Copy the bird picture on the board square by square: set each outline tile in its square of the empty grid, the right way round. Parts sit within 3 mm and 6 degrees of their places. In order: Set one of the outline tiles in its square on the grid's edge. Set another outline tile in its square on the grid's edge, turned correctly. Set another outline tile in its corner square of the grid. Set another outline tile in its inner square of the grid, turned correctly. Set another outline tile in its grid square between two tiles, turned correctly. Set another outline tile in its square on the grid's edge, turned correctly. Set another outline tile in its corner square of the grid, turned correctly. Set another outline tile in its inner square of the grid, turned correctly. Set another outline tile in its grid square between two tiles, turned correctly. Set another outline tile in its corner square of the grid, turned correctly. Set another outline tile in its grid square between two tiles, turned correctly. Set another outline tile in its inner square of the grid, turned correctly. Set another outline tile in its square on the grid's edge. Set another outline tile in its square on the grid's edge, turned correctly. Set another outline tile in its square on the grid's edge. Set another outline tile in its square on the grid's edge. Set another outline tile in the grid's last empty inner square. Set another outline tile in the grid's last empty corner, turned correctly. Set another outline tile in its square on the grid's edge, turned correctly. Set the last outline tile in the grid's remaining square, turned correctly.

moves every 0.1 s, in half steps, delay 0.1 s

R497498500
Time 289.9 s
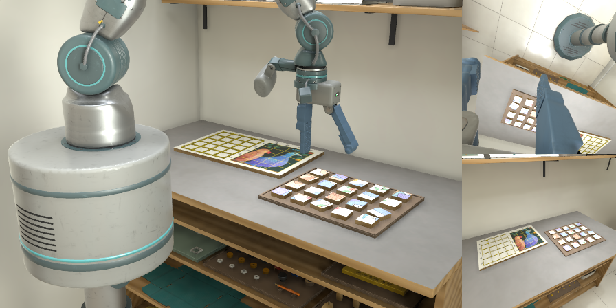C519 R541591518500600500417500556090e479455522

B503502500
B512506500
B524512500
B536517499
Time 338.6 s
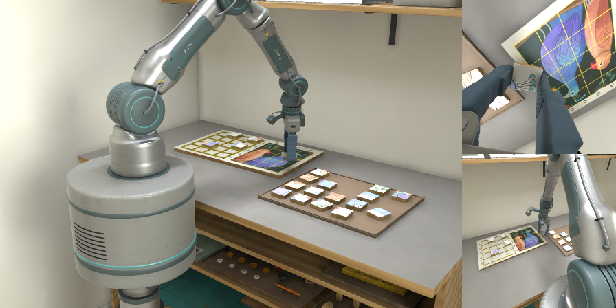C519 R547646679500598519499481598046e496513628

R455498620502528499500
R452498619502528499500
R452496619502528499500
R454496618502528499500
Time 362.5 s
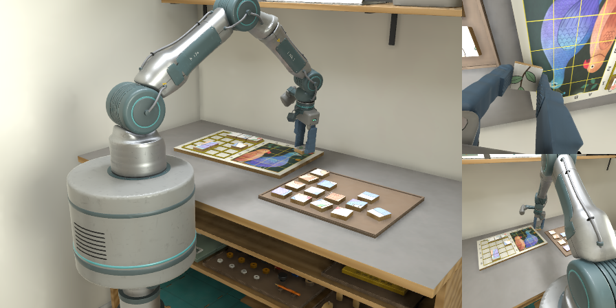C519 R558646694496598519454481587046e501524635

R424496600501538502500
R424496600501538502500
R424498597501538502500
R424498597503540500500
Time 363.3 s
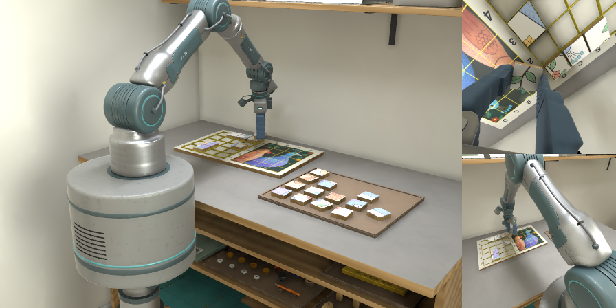C519 R526646737505598519510481598046e481528658

R424502593503540500500
R424508593502540503500
R427512591502538503500
R432514584503534500500
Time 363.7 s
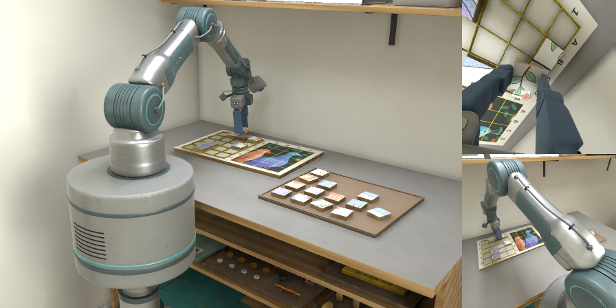C519 R509647757509598517538481591046e471538669

R439512573503532500500
R454510552503524500500
R471506532503514500500
R488500514503506500500
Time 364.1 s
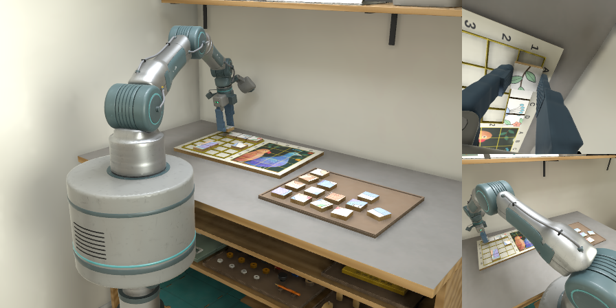C519 R496651773512598515558481579046e463552678

hold
hold
hold
R500498497500502500500
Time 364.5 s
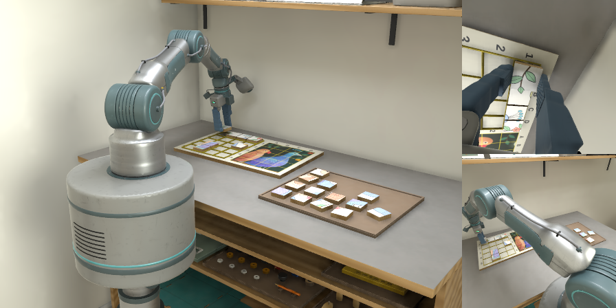C519 R495651775513598516560480578046e462554679

hold
R499496496500500500500
R501496494
R504498495
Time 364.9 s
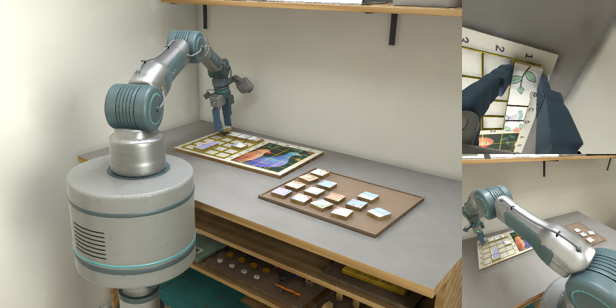C519 R495651776513598515560480577046e462555679

R504500495501500502500
R504500495
R501498494501500502500
R501500494
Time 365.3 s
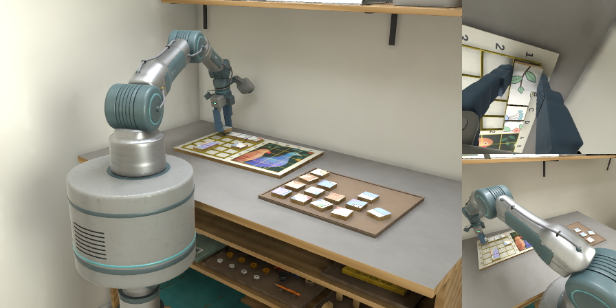C519 R495652775512598516560480577046e463555679

R500508497
R500514497
R500514497
R499510496
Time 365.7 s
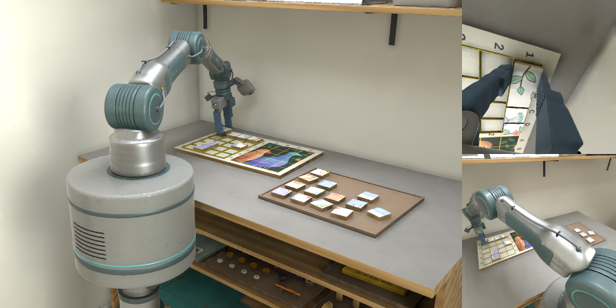C519 R496654775512598516560480577046e463556679

R499508496
R499504496500500500510
hold
hold
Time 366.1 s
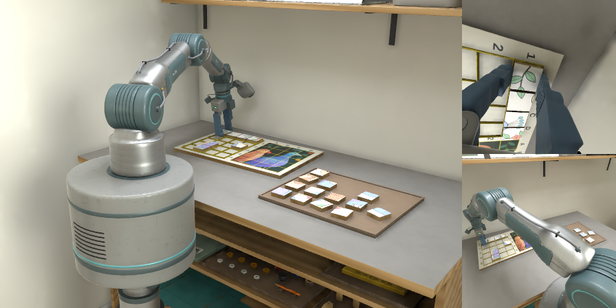C519 R495656775512598516560481577046e463557679

hold
R500488497
R500478497
R504466488
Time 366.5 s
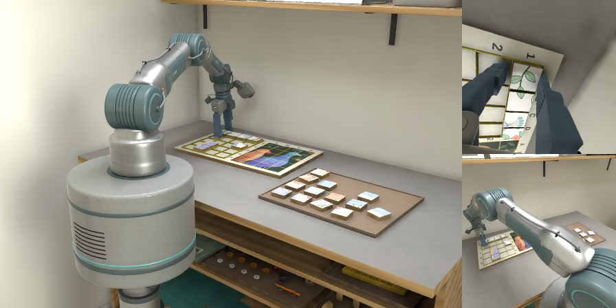C519 R496656775512598516560480577056e463557679

R508458473
R519456447
R528464419
R538474395
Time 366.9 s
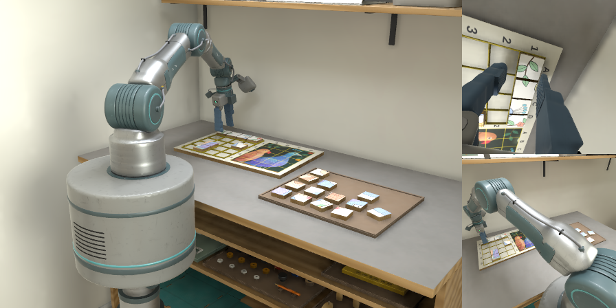C519 R497649770512598516560480577056e464546676

R541482381
R543488374
R544494371
R545496370
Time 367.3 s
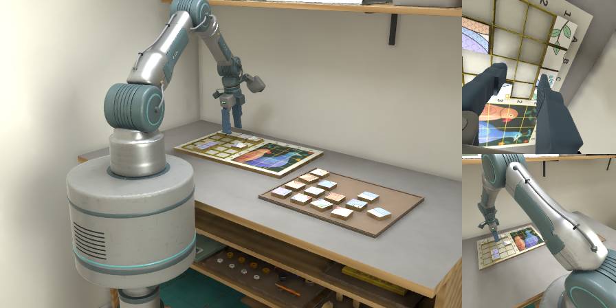C519 R506645746512598517560479577056e468526663

R545498370
R545498373
R545498373
R545498373
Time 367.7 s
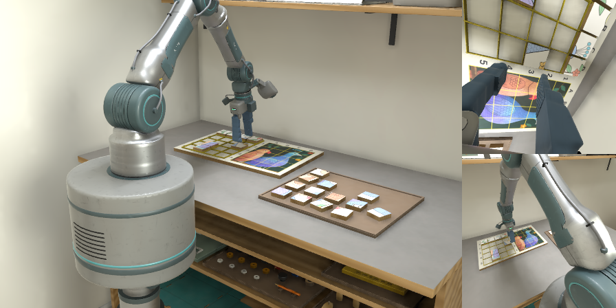C519 R516645719512598517560479577056e474514650

R545498373499502498500
R543498374
R542496372
R544498371
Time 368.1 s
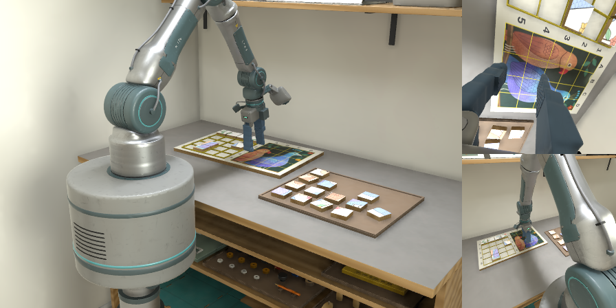C519 R526645692512598517561479577056e480506636

R545498373
R543498374498502501500
R543498374
R545500373
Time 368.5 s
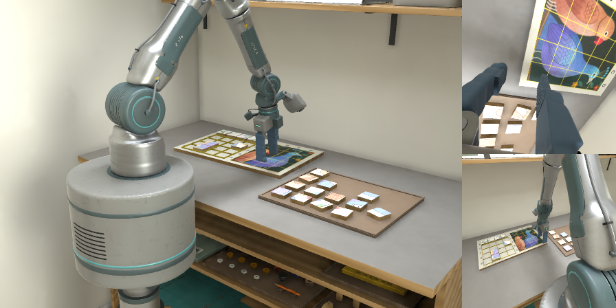C519 R535644665512598517561479576056e486502622

R545506373
R543512374
R542520372497502500500
R540522376
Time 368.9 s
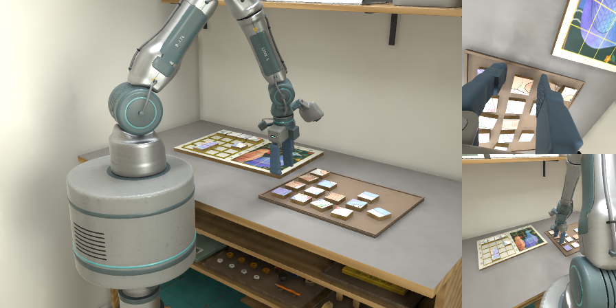C519 R545646638512598517561479576056e492501608

R538524387
R530520410
R519516437
R512508465
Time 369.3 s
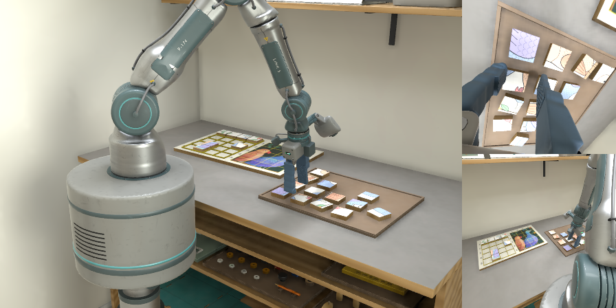C519 R554651615512598517562479576056e500505596

hold
R499500498
R497498500499500498500
hold
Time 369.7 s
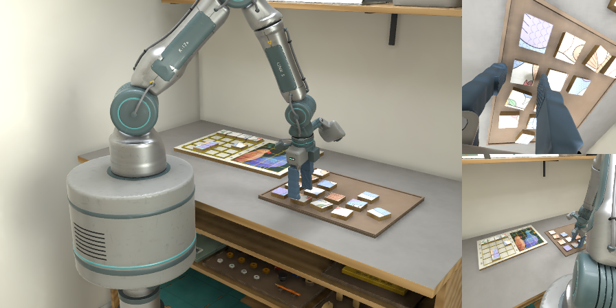C519 R555652610512598516562480576056e502506593

hold
R498498501
hold
hold
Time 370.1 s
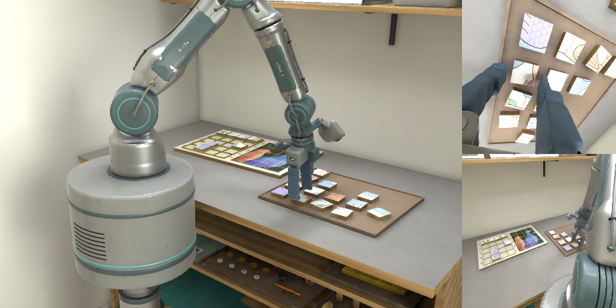C519 R556652610513598516562480576056e502506593

R499498498
hold
hold
hold
R498510501500502500500
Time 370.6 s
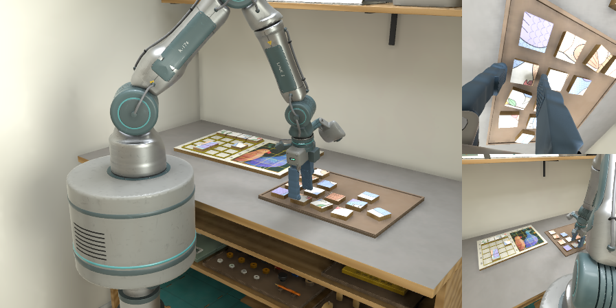C519 R556652610513598516562480576056e502506593

R500520500500504500500
R499522498
R496516498
R496510498
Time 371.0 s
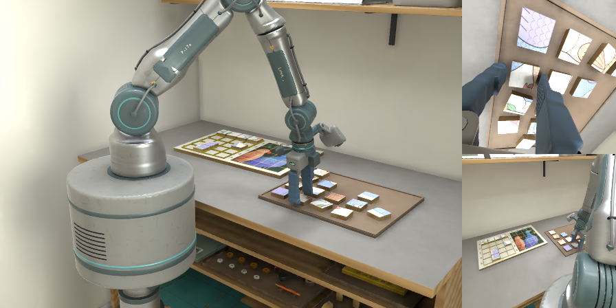C519 R556657610513598516563480575056e505508594

R495506496500500500486
hold
hold
hold
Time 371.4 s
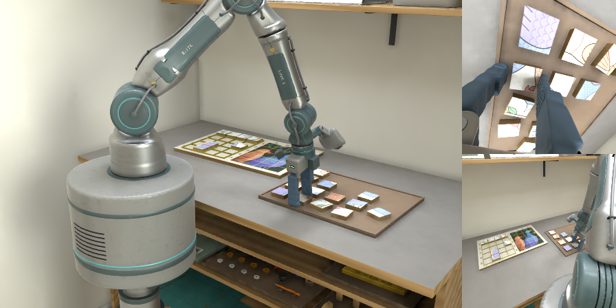C519 R556658609512598516563480575048e506510594

hold
hold
R497496500502500499493
R497484500502500499504
R495472503
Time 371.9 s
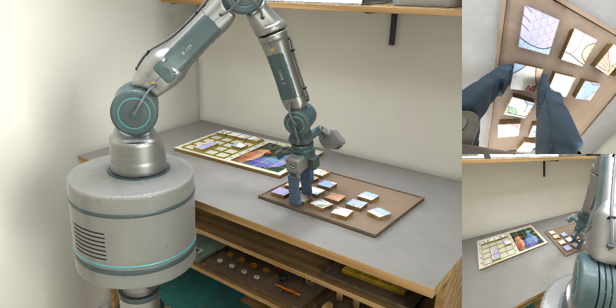C519 R556658610513598516563480575046e506509594

R488462518500496500500
R479458537500488500500
R466462566500478500500
R451470593500470500500
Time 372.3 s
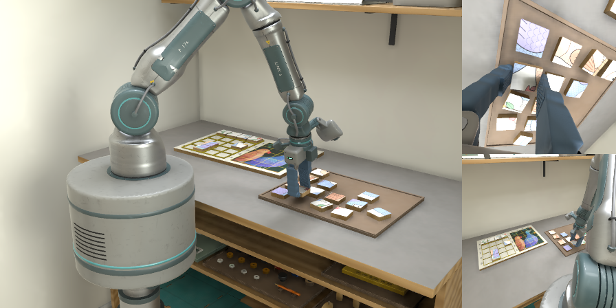C519 R554651613512598517560479577046e500505595

R439478614500464500500
R434486625500460500500
R431492627501458502500
R431496627503456500500
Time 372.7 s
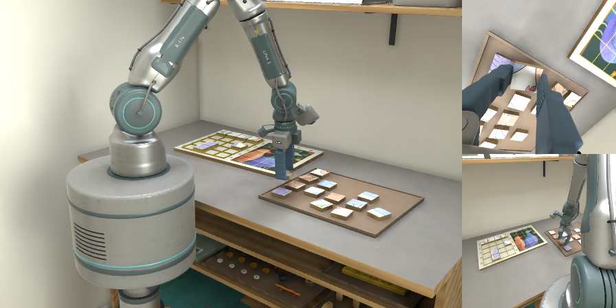C519 R542647636508598518539480590046e492501607

R431496627504456502500
R431498627504458502500
R432498626503458500500
R429498626501458502500
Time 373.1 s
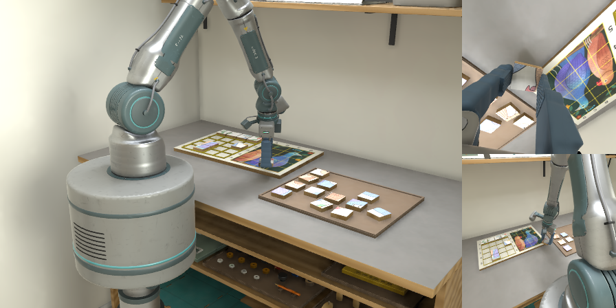C519 R527647663502598520509480598046e486502621

R429496626501458502500
R431498624503458500500
R431498624504458502500
R433498623504458502500
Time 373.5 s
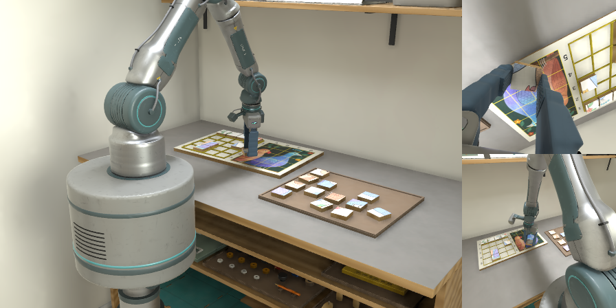C519 R513647690496598519478481596046e479506635

R433500623503458500500
R432504622503458500500
R433508620501458502500
R437510618501458502500
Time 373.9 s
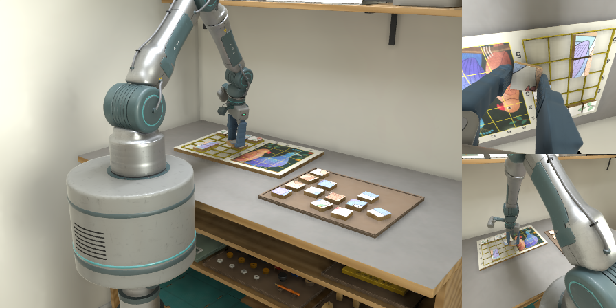C519 R498647716490598517450480584046e473513649

R441512610502460503500
R448512596504464502500
R462510571503474500500
R475506544503484500500
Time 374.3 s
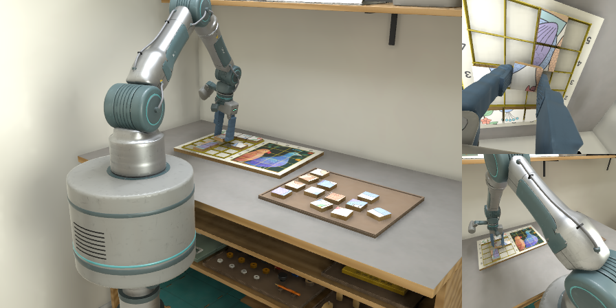C519 R485650739484598513428480566046e468526663

R489500520
hold
R502498499
hold
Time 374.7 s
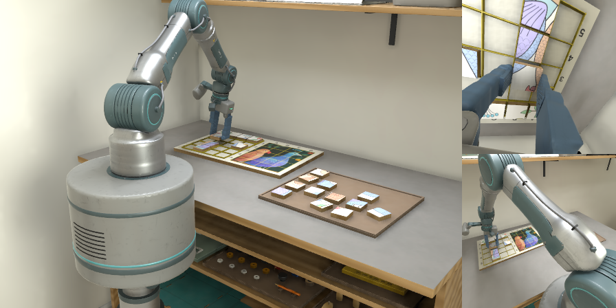C519 R481651745483598512423479560046e466530666

hold
hold
R502496496
R503496493
R503496493
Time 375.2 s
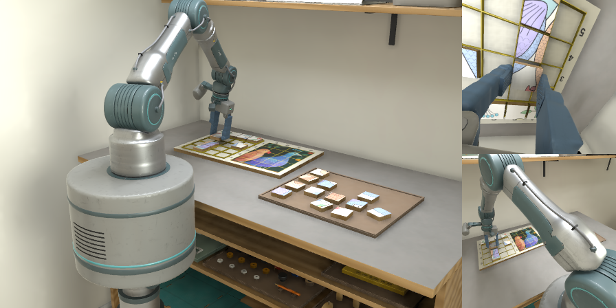C519 R481651746483598513423479561046e466530666

R502496496
hold
hold
R500506500
